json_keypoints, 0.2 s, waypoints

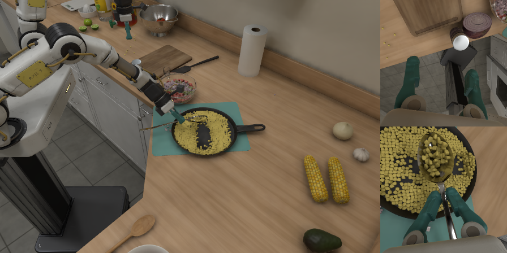R 577 28 86, 64 -27 -71, 10 -90 43, 7. L 346 414 250, 0 0 -100, 21 -98 0, 72. Camera 601 -722 824, 1 69 -72, 100 -1 0
{"right": {"points": [500.2, 61.3, 172.2, 576.1, 40.6, 80.6, 578.8, 16.2, 92.3]}, "left": {"points": [345.7, 414.4, 370.2, 355.0, 369.2, 250.3, 336.1, 459.3, 250.2]}}

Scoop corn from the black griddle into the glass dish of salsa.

{"right": {"points": [477.4, 106.5, 190.8, 552.9, 95.8, 97.5, 557.0, 77.8, 105.1]}, "left": {"points": [345.6, 413.9, 370.6, 355.0, 368.3, 250.8, 336.2, 458.4, 250.4]}}
